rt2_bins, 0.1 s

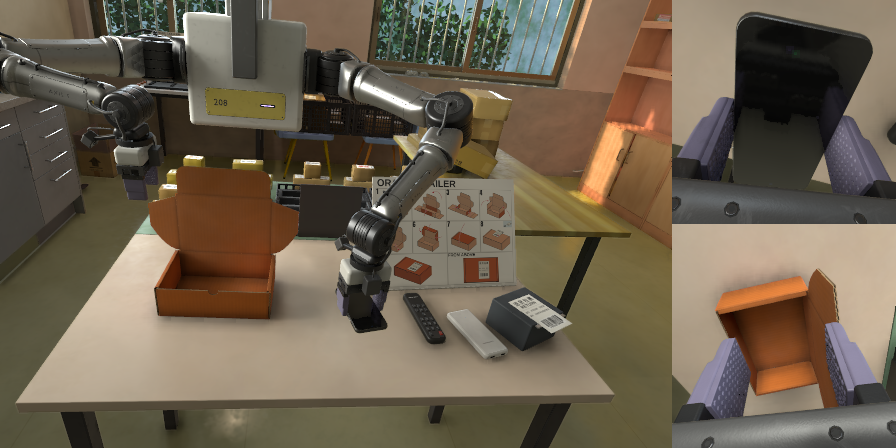R 364 -187 1069, -10 0 -100, -99 2 10, 60. L 526 291 894, 0 0 -100, -24 97 0, 71. Base. Camera 1216 137 1436, -88 11 -45, 7 99 9

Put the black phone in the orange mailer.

0 128 128 128 128 128 128 92 122 122 129 128 128 141 87 128 128 128
